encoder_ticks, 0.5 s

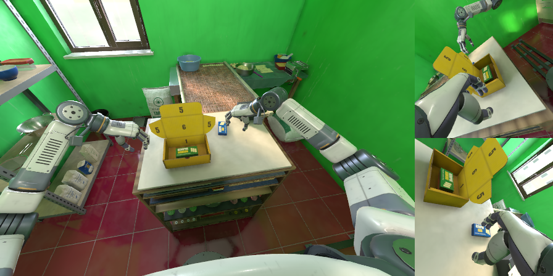R joints 53 49 -45 96 73 -65 -21, 615 -228 130, 17 -4 -98, 60 79 7, 66, tips 15 6 124, 24 87 125, 6 88 126, -10 40 66, -21 39 59. L joints 44 43 -26 96 91 -89 -46, 530 210 142, 2 -10 -99, -16 98 -10, 36, tips 15 -21 124, 23 -72 125, 6 -73 125, -10 -40 66, -21 -39 60. Torso joints 719. Base. Head -9 46. Camera 128 -13 572, 69 -10 -72, -15 -99 0
2653,2602,1540,3142,2875,1305,1806,66,15,6,124,24,87,125,6,88,126,-10,40,66,-21,39,59,2547,2538,1747,3145,3081,1037,1522,36,15,-21,124,23,-72,125,6,-73,125,-10,-40,66,-21,-39,60,719,0,0,2048,1951,2570

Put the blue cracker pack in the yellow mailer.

2773,2370,1508,2700,2986,1265,1311,66,15,7,124,24,87,125,6,88,125,-10,40,66,-21,39,59,2547,2538,1747,3145,3081,1037,1522,36,15,-21,124,23,-73,125,6,-73,125,-10,-40,65,-21,-39,60,719,0,0,2048,1953,2570
